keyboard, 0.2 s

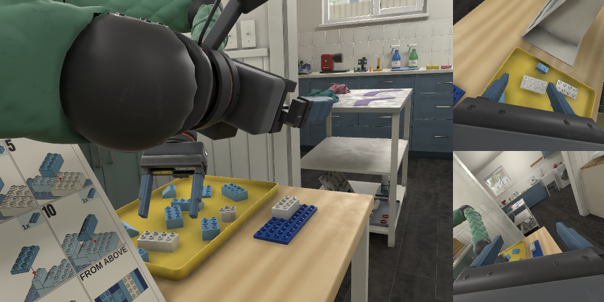R 49 38 423, 55 12 83, 76 33 -55, 110. L -117 247 604, -12 76 -64, -98 0 18, 78. Base. Camera 314, -2 24 97, 100 7 0

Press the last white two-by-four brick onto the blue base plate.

L> a15 f6 s7 e4
